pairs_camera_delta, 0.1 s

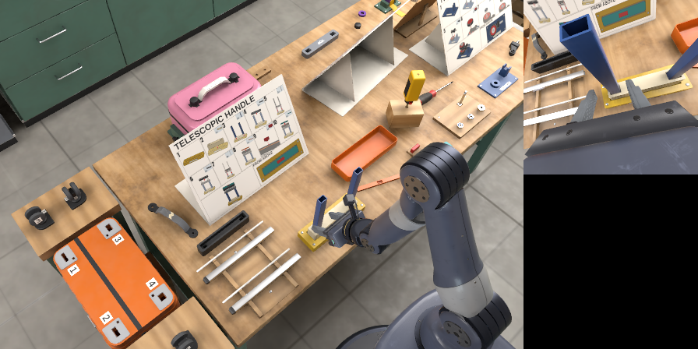R 178 136 1396, -46 -6 88, 76 -54 36, 56. Base. Camera 2189, 0 -55 -84

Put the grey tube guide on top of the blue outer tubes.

position x=+11 y=-3 z=-33 rotation rx=-1.5 ry=-2.7 rz=+1.2 | base forward=+0 left=+0 turn_left=+0.0
